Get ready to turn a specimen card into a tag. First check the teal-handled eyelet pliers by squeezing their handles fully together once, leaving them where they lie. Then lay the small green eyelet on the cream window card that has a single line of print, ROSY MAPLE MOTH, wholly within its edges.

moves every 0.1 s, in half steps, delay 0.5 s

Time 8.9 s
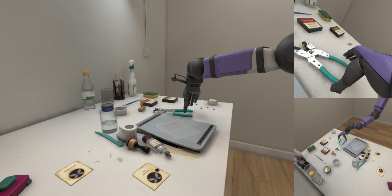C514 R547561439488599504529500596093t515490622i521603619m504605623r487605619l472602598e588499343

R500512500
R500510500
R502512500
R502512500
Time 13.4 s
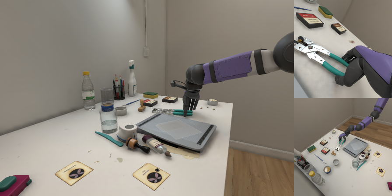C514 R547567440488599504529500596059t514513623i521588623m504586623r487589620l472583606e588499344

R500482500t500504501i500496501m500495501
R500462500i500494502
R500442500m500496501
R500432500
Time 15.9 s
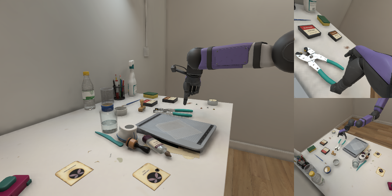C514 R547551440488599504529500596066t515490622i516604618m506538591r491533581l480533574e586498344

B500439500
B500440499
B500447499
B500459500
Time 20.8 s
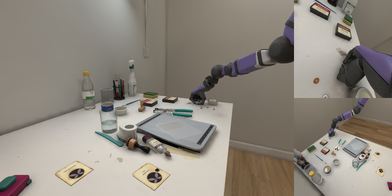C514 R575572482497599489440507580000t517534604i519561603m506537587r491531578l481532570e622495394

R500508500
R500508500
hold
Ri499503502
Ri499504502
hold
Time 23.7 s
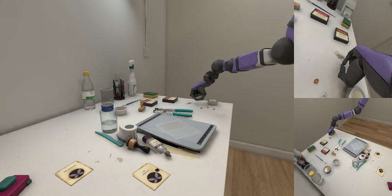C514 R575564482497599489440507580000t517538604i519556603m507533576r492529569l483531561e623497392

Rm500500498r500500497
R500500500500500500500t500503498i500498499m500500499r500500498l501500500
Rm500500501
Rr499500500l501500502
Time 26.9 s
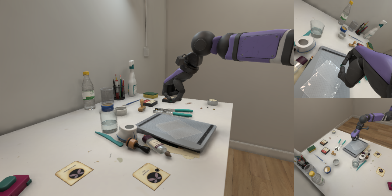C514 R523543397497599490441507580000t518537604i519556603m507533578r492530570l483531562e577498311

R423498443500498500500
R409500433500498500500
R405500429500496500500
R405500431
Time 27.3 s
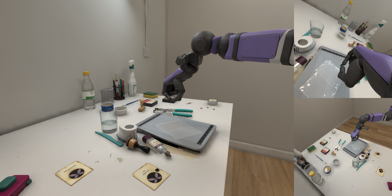C514 R522543397497599489441507580000t518537604i519556603m507533578r492530570l483531562e577498310

R407500431500496500500
R407500431
R405498431500496500500
R405498431
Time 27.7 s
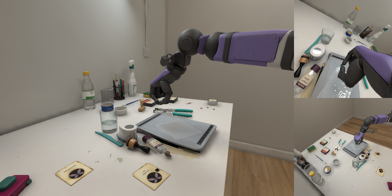C514 R507543385497599489439507579000t518537604i519556603m507533578r492530570l483531562e572500304

R405498431500496500500
R407502431
R407506431500498500500
R411518434500498500500
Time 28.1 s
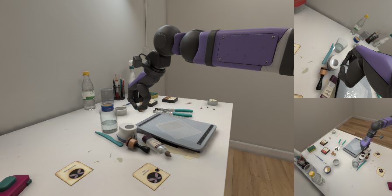C514 R489543371498599489437507578000t518537604i519556603m507533578r492530570l483531562e566501297

R418536439500496502500
R434558451500496502500
R447572459500496500500
R461582471
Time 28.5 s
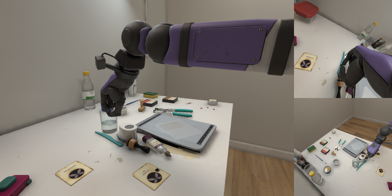C514 R470542357498599489436507576000t518537604i519556603m507533578r492530570l483531562e557499294

R471582480500498500500t501504498
R482570487500498502500t501504497i500497498m500500499r500500498
R489550492500498502500t501505497m500500498r500500497l501500499
R495528497i501496498m500500497r500500496
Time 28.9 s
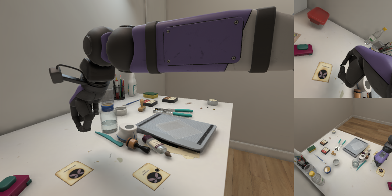C514 R454549345498599489434507575000t518537604i519556603m507533578r492530570l483531562e547495291

Rt500504498i500497499
Rt500503498m500500501r500500499l501500501
R500498500
Rr500500501l501500502
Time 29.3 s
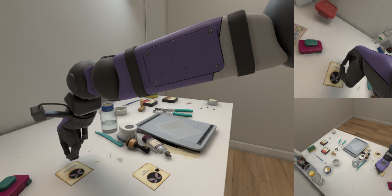C514 R447565340499599489433508573000t518538604i519556603m507533578r492530570l483531562e541492292

R500502500m500500501
R499506504
R499508506
R499508506502500500500
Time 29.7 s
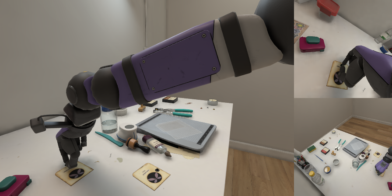C514 R447568340498599489432507573000t518538604i519556604m507533575r492530568l483531561e540491292

R501510504
R500510502
R500508502
R500508500
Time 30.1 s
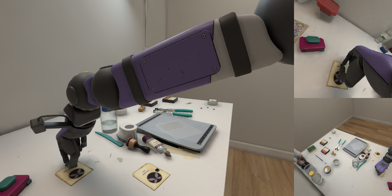C514 R447569340498599489432507573000t518538604i519556604m507533577r492530570l483530562e540491293

R500508500
R500508500
R500508500
R500500500
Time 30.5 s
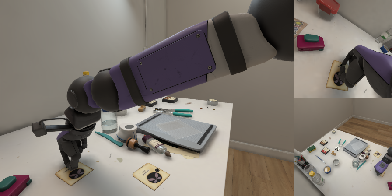C514 R447571341498599489432507573000t518538604i519556604m507533577r492530570l483530562e538490293

hold
hold
hold
hold
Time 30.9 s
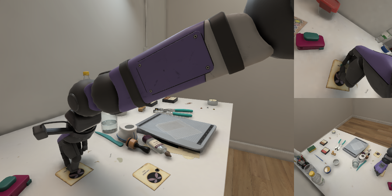C514 R447572341498599489432507573000t518538604i519556604m507533577r492530570l483530562e538489294

hold
hold
R500498500
hold
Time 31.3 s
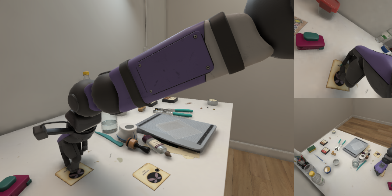C514 R447572341498599489432507573000t518538604i519556604m507533577r492530570l483530562e538489294

hold
Rt500502499i501497497m500500501l501501502
hold
hold
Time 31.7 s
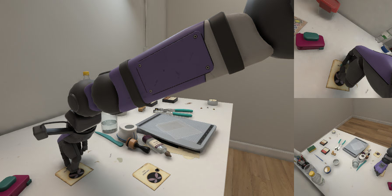C514 R447572341498599489432507573000t518538604i519556604m507533577r492530570l483530562e538489294

R500498500t500501499i500498499l500500501
R500496500t500500499i500500501m500500499r500500499l500500499
R500494500t500499500i499502502
R500492500t500497501i499503501
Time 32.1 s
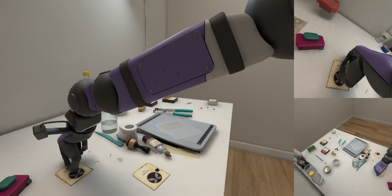C514 R447572341498599489432507573000t518538604i519556604m507533577r492530570l483531563e538489294

R502474500t500495500i499507501m500500501r500500501l500500501
R504454499t499488500i498513501m500501504r499501503l500500504
R516434500t498482503i498520501m500501505l500501506
R532424499t497481510i497522509m500501505r499501503l500501506
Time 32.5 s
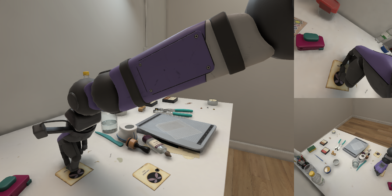C514 R447571341498599490432507573000t518537604i519556603m507533578r492530570l482531563e538490294

R554422498t498485507m499501505r500501503l500501505
R564428495t499491505m499502505r500500502
R556444496r500500502
R540460498l501501502
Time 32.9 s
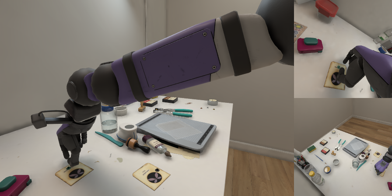C514 R447565341498599490432507573005t517529604i518566605m507534579r492530572l482531564e540491292

R520480499r500500502
hold
R500500500
hold
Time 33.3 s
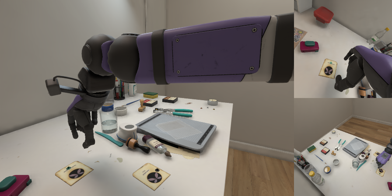C514 R458550340498599490432506573033t515511613i515584614m506535585r492532576l482531569e551498288

hold
hold
hold
hold
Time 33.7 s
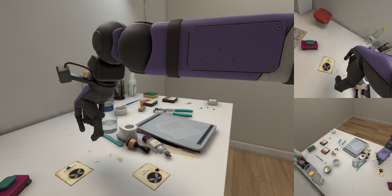C514 R461546340498599490432507573035t515510613i515585614m506536587r492532578l482532570e555500287

hold
hold
hold
hold
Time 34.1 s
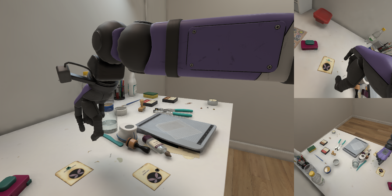C514 R461546340498599489432507573035t515510613i515585614m506536587r492532578l482532570e555499287

hold
hold
hold
hold
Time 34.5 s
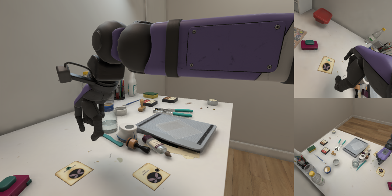C514 R461546340498599489432507573035t515510613i515585614m506536587r492532578l482532570e555499287

done
